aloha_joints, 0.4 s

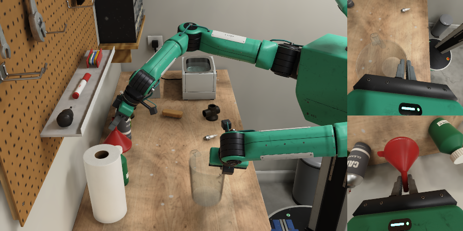R joints 112 62 -119 86 -113 69 -106, 702 -574 165, 41 -40 -82, 70 71 1, 17. L joints 101 3 -110 65 -32 72 -94, 590 -137 146, -43 -44 -79, -65 76 -7, 6. Torso joints 638. Camera 1367 448 906, -59 -62 -51, -71 70 -3
[1.760, 0.057, -1.919, 1.134, -0.567, 1.250, -1.643, 0.05, 1.960, 1.090, -2.069, 1.499, -1.975, 1.202, -1.853, 0.15, 0.638]

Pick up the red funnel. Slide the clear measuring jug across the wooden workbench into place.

[1.732, 0.041, -1.941, 1.085, -0.563, 1.243, -1.676, 0.00, 1.985, 1.090, -2.056, 1.496, -1.960, 1.234, -1.876, 0.00, 0.638]
